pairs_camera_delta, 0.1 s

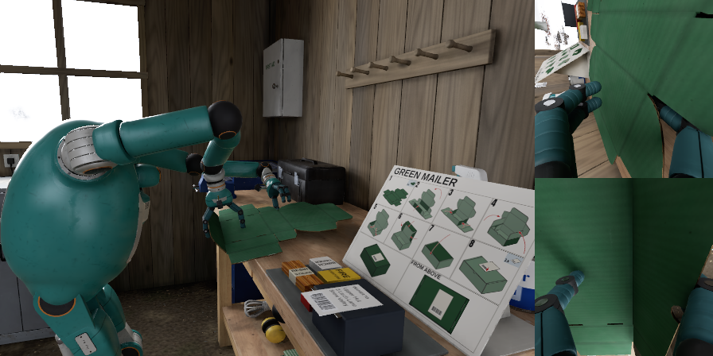R -147 175 1195, 15 94 30, -96 21 -17, 106, tips 0 -62 146, 12 62 146, -12 61 147. L 64 111 1342, 33 62 -71, -20 79 59, 57, tips 0 38 145, 12 -37 147, -12 -37 146. Base. Camera 375, 1 -99 -16

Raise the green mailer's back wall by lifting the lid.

R: position x=+0 y=+14 z=+2 rotation rx=+0.0 ry=+0.1 rz=+0.0 grip=-11 thumb thumb_x=+0 thumb_y=+1 thumb_z=+0 index index_x=+0 index_y=-1 index_z=+0 middle middle_x=+0 middle_y=+0 middle_z=+0 | L: position x=+0 y=+2 z=+0 rotation rx=+0.0 ry=-0.1 rz=+0.1 grip=-1 thumb thumb_x=+0 thumb_y=+0 thumb_z=+0 index index_x=+0 index_y=+0 index_z=+0 middle middle_x=+0 middle_y=+1 middle_z=+0 | base forward=+0 left=+0 turn_left=+0.0
